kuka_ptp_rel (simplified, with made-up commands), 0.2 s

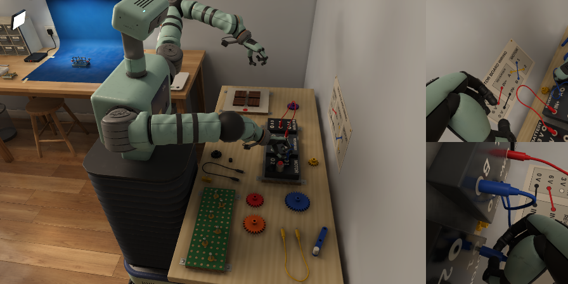R joints 98 7 -114 78 51 -82 87, 557 64 71, 61 -50 -61, 67 74 5, 1, tips 13 28 90, 15 47 91, 6 37 53. L joints 79 122 -71 130 124 -32 1, 416 334 322, 25 -14 -96, -83 47 -29, 14, tips 14 -21 91, 14 -59 92, 5 -36 63. Torso joints 258. Base. Camera 460 -849 907, -17 75 -64, 98 17 -6

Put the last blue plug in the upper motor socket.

R: PTP_REL {A1 -1.19, A2 0.01, A3 -0.40, A4 0.41, A5 -2.71, A6 -1.36, A7 3.45}
R: GRIP(0.0)
R: SET_thumb({thumb_x 1.9, thumb_y 11.1, thumb_z -10.2})
R: SET_index({index_x 3.0, index_y -9.9, index_z -10.9})
L: PTP_REL {A1 -0.01, A2 -0.05, A3 0.04, A4 -0.02, A5 -0.06, A6 -0.03, A7 0.08}
L: GRIP(14.3)
